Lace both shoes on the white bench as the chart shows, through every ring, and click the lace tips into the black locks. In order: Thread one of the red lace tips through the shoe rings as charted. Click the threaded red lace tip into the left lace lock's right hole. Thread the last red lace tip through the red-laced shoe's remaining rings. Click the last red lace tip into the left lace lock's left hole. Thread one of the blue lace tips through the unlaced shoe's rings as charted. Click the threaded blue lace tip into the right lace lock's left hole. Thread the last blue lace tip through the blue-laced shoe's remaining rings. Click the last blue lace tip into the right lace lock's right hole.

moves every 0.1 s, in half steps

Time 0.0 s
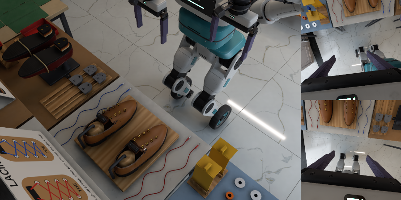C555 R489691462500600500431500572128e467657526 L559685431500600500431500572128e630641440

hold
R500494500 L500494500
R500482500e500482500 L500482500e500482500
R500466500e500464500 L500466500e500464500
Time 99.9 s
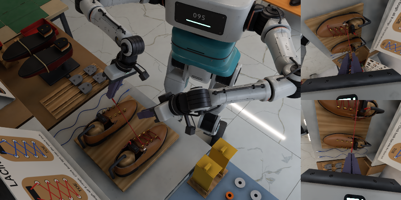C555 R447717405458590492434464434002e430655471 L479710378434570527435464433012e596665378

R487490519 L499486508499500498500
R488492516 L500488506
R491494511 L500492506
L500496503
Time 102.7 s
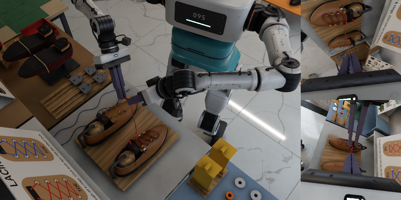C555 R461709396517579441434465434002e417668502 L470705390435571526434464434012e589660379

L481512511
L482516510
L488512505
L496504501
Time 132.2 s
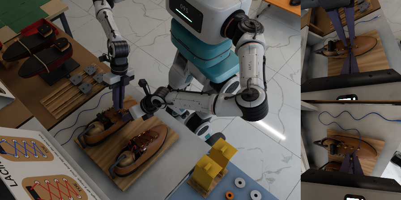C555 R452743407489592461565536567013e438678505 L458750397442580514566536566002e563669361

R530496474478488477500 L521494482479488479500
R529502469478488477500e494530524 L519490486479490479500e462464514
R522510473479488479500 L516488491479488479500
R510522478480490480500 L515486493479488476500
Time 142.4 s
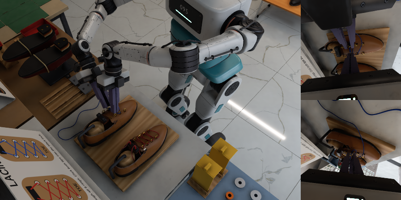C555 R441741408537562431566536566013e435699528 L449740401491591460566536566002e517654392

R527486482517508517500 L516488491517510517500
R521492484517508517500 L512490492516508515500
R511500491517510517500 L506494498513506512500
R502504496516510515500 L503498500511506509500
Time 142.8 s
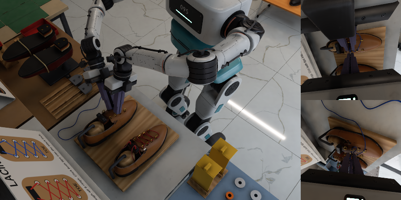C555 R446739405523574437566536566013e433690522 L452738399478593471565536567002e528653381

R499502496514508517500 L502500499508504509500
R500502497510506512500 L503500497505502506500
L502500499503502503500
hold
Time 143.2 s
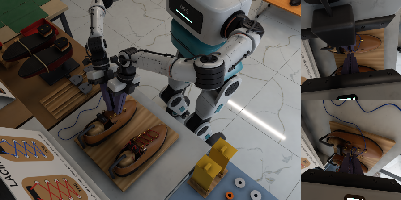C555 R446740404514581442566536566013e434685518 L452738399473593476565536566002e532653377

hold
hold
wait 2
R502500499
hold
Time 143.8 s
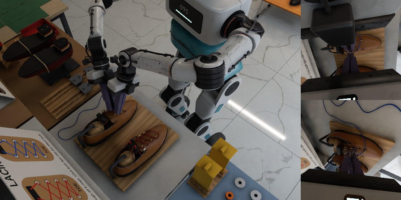C555 R446740404514580442566536566013e434685518 L452738399473593476565536566002e532653377

hold
hold
R500502500501500502488
hold
R500500500
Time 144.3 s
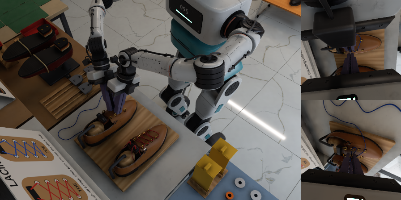C555 R446740404513581443566536566013e434685518 L452738399473593476565536566002e532653377

hold
hold
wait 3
L500500500500500500514
L500500500500500500513
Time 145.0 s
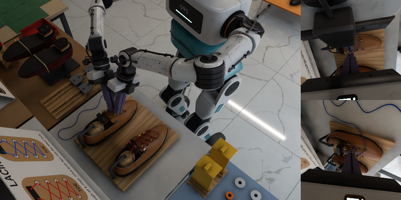C555 R446740404513581443566536566005e434685518 L452738399473593476565536566002e532653377

hold
hold
L506500495
L517500483
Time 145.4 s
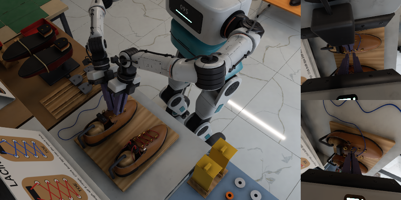C555 R446740404513581443566536566005e434685518 L453738398473593476566536566015e532653377

R500500500501500502500 L520500477503502503500
R497498500504502505500 L512500484505504506500
R496498498508504506500 L504502489511506509500e536504477
R493496498511506509500 L498502491516508515500
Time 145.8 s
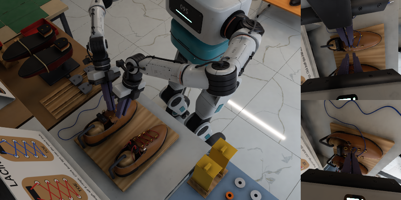C555 R445739404510584446566536567005e434684516 L455738395467593483566536566015e540654372

R490496498513508515500 L495502491520510520500
R492496497517510517500 L493502492521512521500
R489494496519510518500 L488500492524512524500
R487494498520510520500e518462453 L486502493525514526500
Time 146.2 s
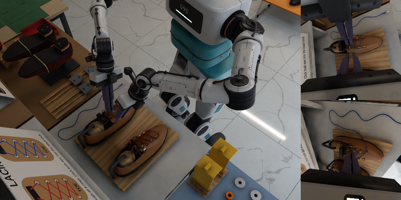C555 R443738403495590457566536567005e436677508 L453738393450587502566536566015e553661365

R487494498520510520500e522464452 L488502495524514524500
R487494498520510520500e526468448 L488502495522512523500
R487494498517510520500 L488502492520510520500
R489494496516510518500 L489504491516508515500
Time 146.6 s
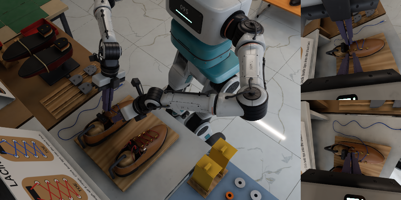C555 R440737403478593471566536566005e441670497 L451739392438576520566536566015e563669361

R490496498514508517500 L489506494510506512500
R493502498513506512500 L490510495
R496506495511506509500 L490514498503500503500
R498512494508504509500 L487520501
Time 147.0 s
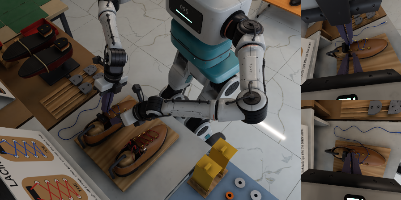C555 R439738402469593481566535566005e447668489 L448742391435572525565536567015e564674361

R499512496504502507500 L490518501
R500506500503502503500 L496510501
L498502501
hold
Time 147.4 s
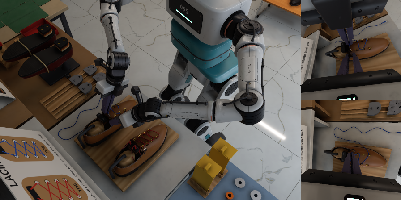C555 R439739402466593484566536567005e449669487 L447744391435572525565536567015e562675361

hold
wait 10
R503504495499498498500 L498502501
R506508489496498495500 L497502503500502500500
R507510486493498495500 L497502503
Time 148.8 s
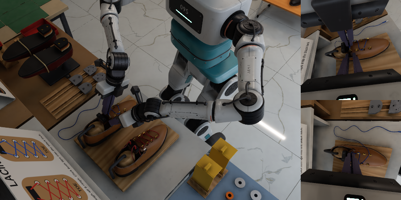C555 R440740401468593482566536567005e449670487 L447744391435572525566536566015e562675361

R507508486492496494500 L496502501
R508508488493496492500 L496502501
R508508491493496492500 L497502503
R505504493
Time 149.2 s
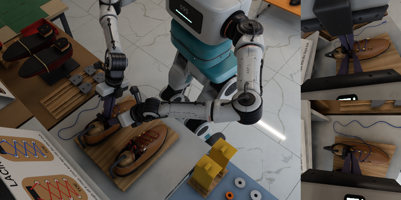C555 R441742398473593476566536566005e448672488 L446744392435572525566536566015e561675361

hold
hold
hold
L500500500500500500485
Le497492500
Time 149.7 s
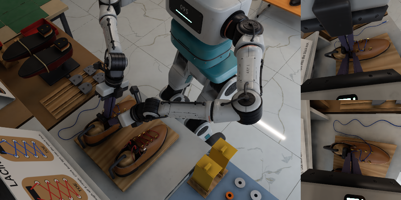C555 R441742398474593475566536566005e448672488 L446744392435572525566536566015e561675361

hold
hold
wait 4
R500500500500500500514
R500500500500500500508
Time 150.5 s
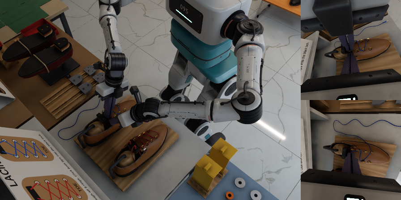C555 R441742398474593476566536567005e448672488 L446744392435572525566536566002e561674361

hold
hold
hold
L499500498
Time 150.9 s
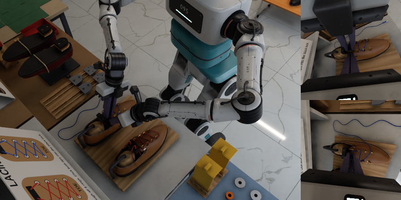C555 R441742398474593476566536566013e448672488 L446744392435572525566536566002e561674361

hold
hold
R501496502497498497500 L503502497499498498500
R502488506489494491500 L506504492497498497500
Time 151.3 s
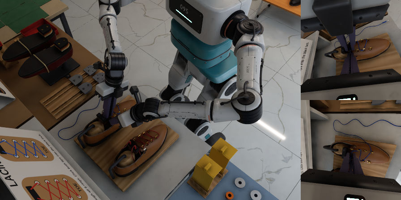C555 R441741398475593475565536567013e447672489 L446744392436573525566536566002e561674361

R502482506484492485500 L511504488493496492500
R507486502483490480500 L515502484488494486500
R518490490480488477500e474514541 L521500482483492483500
R526492478478488477500 L521498482480490480500
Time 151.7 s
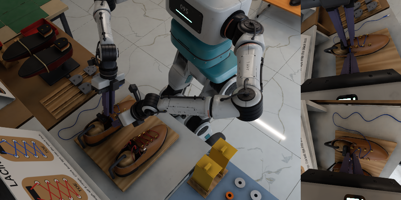C555 R443738397490591461566536567013e441674499 L450745388441579515566536566002e560670362

R525490481479488479500 L523494480479488479500
R521484490479488479500 L524490479478488477500
R516480497479490479500 L530484479476488476500
R513478499480490480500 L533480480476486476500e472454516
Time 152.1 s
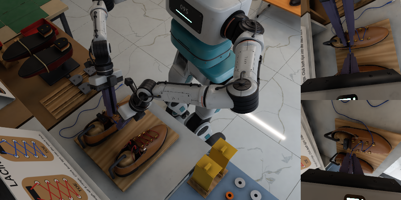C555 R448735395509584446566536566013e437680506 L455742384455589496566536566002e555662364

R511476501481490482500 L534478478476486476500e467454520
R511476501483490483500 L535472480478488474500
R510476502488492486500 L538468480482490479500
R510474502492496491500 L541466477485492486500
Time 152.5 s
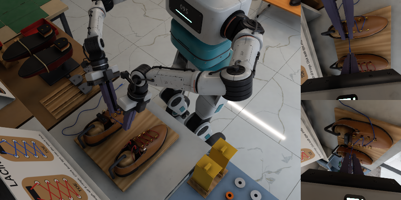C555 R450730395521575438565536566013e435685512 L462737380470593479566536566002e550653368

R514472504496498495500 L550464472490494488500
R517468504497498497500 L561458466492494491500
R517460504 L568452457493496492500e559476491
R520456504 L576450453493496492500e572480491
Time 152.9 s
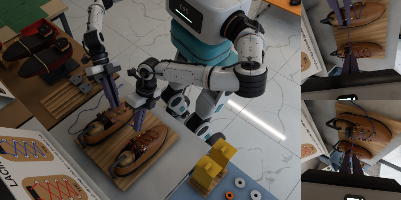C555 R454722396525572436566536566013e435683514 L476727372479593470566536566002e559648366

R521456503499500498500 L579450450493496492500e577488491
R523456502 L579452447495498494500e580496494
R523456502499498498500 L574454451498498494500
R523462499e500476494 L568458457498496494500
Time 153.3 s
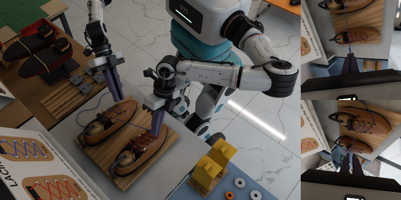C555 R459712396526571435566536566013e434679514 L493716361483593467566536566002e577647365

R520468499 L555466463496498495500
R517476498 L540476473
R515484495 L524486485
R512490492 L507494496
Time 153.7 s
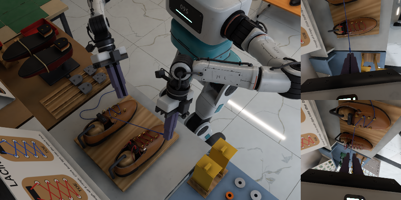C555 R462707396526571435566536566013e435675512 L502710355484593465566536566002e587649365

R509496492 L494498505504502505500
R508496493 L485500513508504509500
R509496492 L480502520513506512500
R509496492 L474500525517508517500
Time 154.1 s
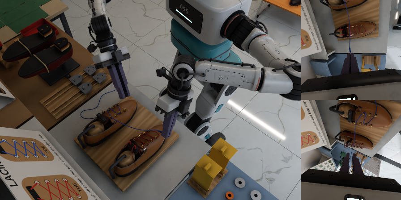C555 R465705394527571435566536566013e435674510 L500710357478593471566536566002e588651364

R509498492 L470500529520510520500
R510498494 L467502532521512521500
R510498494 L465502533521514524500
R509498492 L465500536524512524500
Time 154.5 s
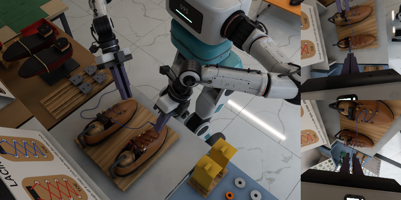C555 R467705393527571435565536567013e436674508 L493711364462592488566536566002e593656364

R511498491 L463498537524512524500
R511498491 L465498536522514523500
R508498491 L468498533522512523500e514516501
R508498491 L469496532521510521500e511512501
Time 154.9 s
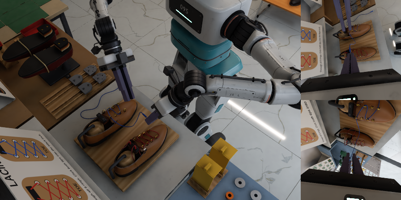C555 R469704391527571435565536567013e437673506 L485710372446584509566535566002e596660364

R511498491 L473496526517510520500
R512498490 L477498522514508517500
R512500490 L483498517512506514500
R509500489 L488498513508506509500
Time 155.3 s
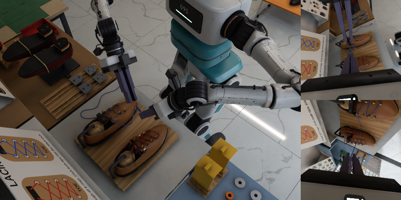C555 R471704388527571435565536567013e438673504 L480709377437575521565536566002e597663363

R511502488 L494498508507504505500
R512508484 L498500504
R511514482
R511516482
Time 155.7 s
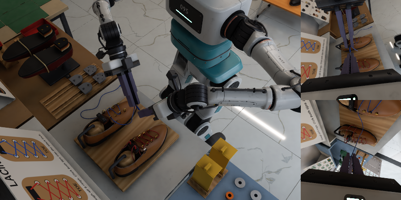C555 R474706385527571435565536567013e440673500 L479709379436573525566536566002e597663363

R507512486 L500500500
hold
hold
R500500500
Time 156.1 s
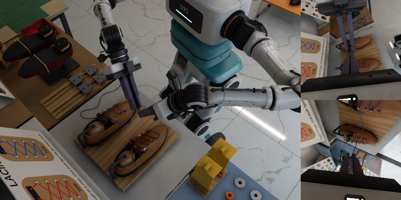C555 R475707383527571435565536567013e441674499 L479709379436573525566536566002e597663363

hold
hold
hold
hold
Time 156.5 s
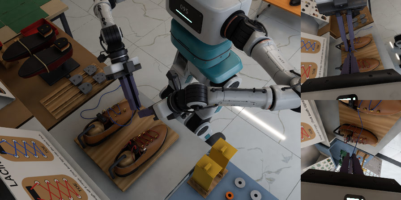C555 R475707383527571435565536566013e441674499 L479709379436573525566536566002e597663363

hold
hold
hold
hold
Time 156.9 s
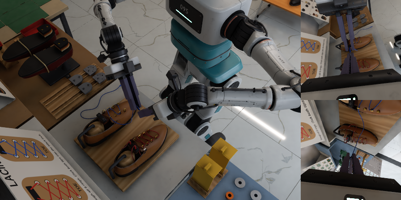C555 R475707383527571435565536566013e441674499 L479709379436573525566536566002e597663363

hold
hold
hold
hold
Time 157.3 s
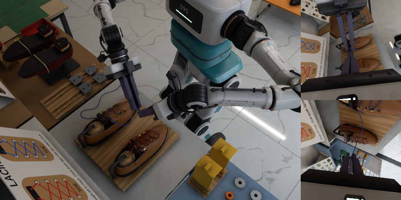C555 R475707383527571435565536566013e441674499 L479709379436573525566536566002e597663363

hold
hold
R500500500500500500488
hold
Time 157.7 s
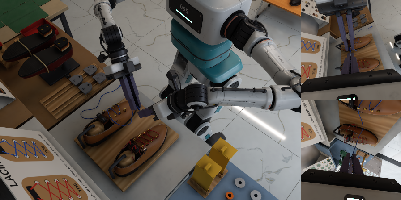C555 R475707383527571435565536566013e441674499 L479709379436573525566536566002e597663363

hold
hold
hold
hold
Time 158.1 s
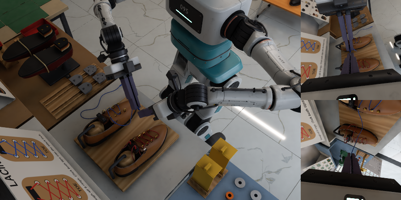C555 R475707383527571435565536566005e441674499 L479709379436573525566536566002e597663363

hold
hold
hold
hold
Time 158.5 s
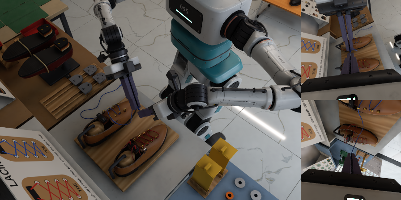C555 R475707383527571435565536566005e441674499 L479709379436573525566536566002e597663363

L500500500500500500515
L500500500500500500513
hold
hold
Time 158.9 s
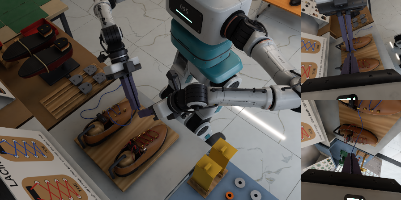C555 R475707383527571435565536566005e441674499 L479709379436573525566536566005e597663363

hold
hold
R497500503501498502500 L502500499
R476506518503486516500 L509500492
